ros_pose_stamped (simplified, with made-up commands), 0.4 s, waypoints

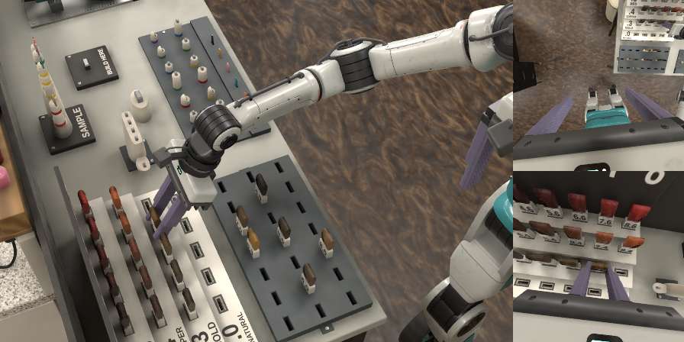R 623 -474 853, 49 -9 -87, -18 -98 0, 33. L 372 13 1298, 0 0 -100, 0 -100 0, 128. Camera 869 206 1991, -33 -48 -81, -83 56 1
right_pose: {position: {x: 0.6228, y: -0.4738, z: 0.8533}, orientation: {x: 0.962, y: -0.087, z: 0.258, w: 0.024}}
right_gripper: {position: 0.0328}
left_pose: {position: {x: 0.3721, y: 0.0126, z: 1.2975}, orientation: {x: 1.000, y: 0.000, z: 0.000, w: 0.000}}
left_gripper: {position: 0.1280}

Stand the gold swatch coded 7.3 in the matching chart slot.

right_pose: {position: {x: 0.6228, y: -0.4738, z: 0.8525}, orientation: {x: 0.962, y: -0.087, z: 0.258, w: 0.024}}
right_gripper: {position: 0.0478}
left_pose: {position: {x: 0.3723, y: 0.0123, z: 1.2974}, orientation: {x: 1.000, y: 0.000, z: 0.000, w: 0.000}}
